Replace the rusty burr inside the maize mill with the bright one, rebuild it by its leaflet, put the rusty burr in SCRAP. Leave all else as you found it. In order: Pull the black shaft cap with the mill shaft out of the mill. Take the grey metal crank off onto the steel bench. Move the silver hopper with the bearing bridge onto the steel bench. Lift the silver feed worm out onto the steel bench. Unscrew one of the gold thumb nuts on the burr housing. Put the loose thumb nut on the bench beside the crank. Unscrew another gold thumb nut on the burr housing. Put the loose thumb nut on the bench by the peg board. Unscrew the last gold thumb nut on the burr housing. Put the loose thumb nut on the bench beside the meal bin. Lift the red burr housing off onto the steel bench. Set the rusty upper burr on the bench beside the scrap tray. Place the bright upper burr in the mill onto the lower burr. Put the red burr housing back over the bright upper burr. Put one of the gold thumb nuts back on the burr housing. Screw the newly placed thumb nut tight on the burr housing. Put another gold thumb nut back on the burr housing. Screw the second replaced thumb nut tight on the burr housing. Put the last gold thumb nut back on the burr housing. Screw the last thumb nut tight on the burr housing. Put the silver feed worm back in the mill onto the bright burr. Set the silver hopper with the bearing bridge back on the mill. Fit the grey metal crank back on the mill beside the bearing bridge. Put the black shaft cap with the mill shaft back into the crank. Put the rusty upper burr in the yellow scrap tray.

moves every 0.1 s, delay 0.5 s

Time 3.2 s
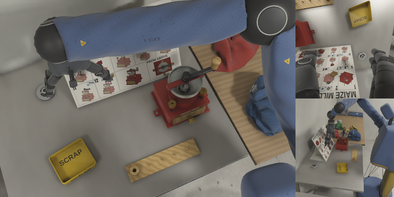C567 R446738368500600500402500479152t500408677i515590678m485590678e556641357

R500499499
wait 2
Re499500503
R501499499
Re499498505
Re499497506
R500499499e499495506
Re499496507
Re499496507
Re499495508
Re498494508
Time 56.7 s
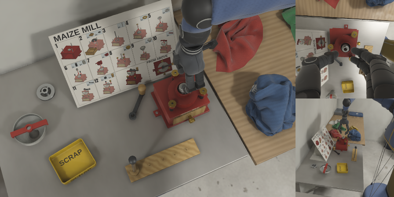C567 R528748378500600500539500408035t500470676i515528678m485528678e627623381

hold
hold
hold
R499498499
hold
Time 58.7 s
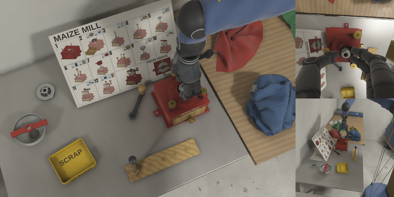C567 R527761378501600500539500408035t500470676i515528678m485528678e624630384

Rt500504500i500496500m500495500
Rt500504500i500496500
Rt500504500i500496500m500495500
Rt500502500i500499500m500499500
Rt500506498i500496499m500496499
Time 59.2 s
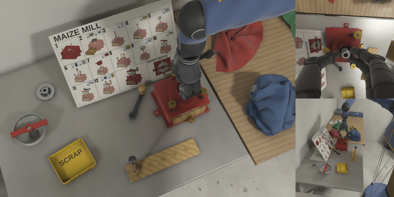C567 R527761378500600500539500408028t500474676i515525678m485524678e624630384

Rt500510496i500493497m500492497
Rt500511496i500492497
Rt500512496i500490497m500490497
hold
R500498498t500511496
Ri500491497
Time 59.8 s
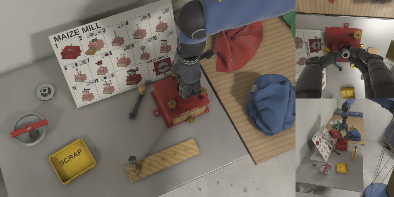C567 R527761378500600500539500408021t500478677i515522678m485521678e624630384

hold
hold
R499488499
R499478498
R497472496
R493473492
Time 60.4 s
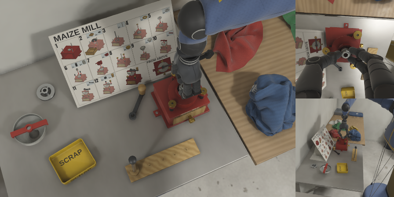C567 R528761378500600500539500408019t500479676i515521678m485520678e624630384

R483481483e485488501
R474490475499500499500e472491505
R468495468e463495507
R467498466499500499500e462498507
R473502472e468501506
R479506478499500500500e475505505
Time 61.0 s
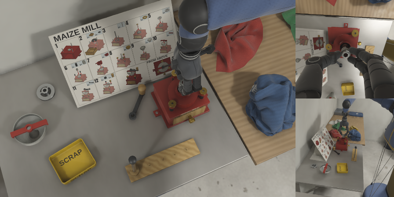C567 R526752376500600500539500408019t500479676i515521678m485520678e625625382

R480516478e473511506
R476525475499500500500e466518508
R475531475499500500500e462522507
R478532478499500500500
R487534484
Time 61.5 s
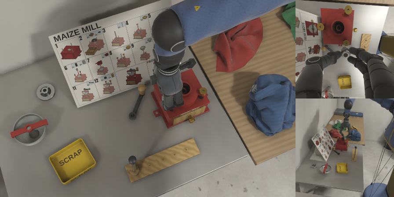C567 R511750362502600499539499408019t500479676i515521678m485520678e606622385

R495536492
R499538498e494529505
R500537499e495527504
R500534499e496526503
R500530498e496522502
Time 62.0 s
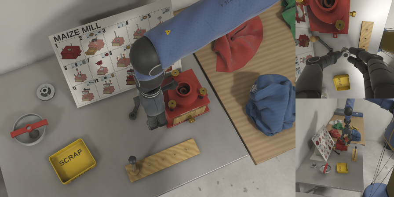C567 R500764351502600497539497408019t500479676i515521678m485520678e587630389

R500520498e498516501
R500511499t500508497i500493498m500493497
R500504499t500503499i500498499m500498499
Rt500499500i500501500m500501500
Rt500498500i500502500m500502500
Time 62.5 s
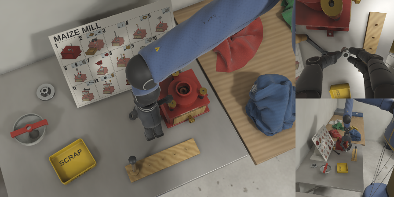C567 R499783349502600497539496408019t500479676i515521678m485520678e581644391

Rt500497500i500503500m500503500
Rt500496500i500504500m500504500
Rt500494500i500506500m500507500
Ri500504500
hold
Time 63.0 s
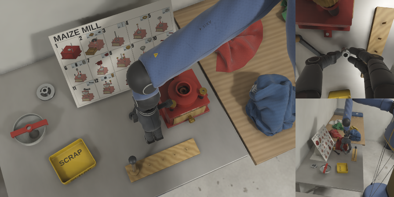C567 R499790349502600497539497408021t500478676i515522678m485521678e580648391

hold
hold
hold
R499486499
R499471499
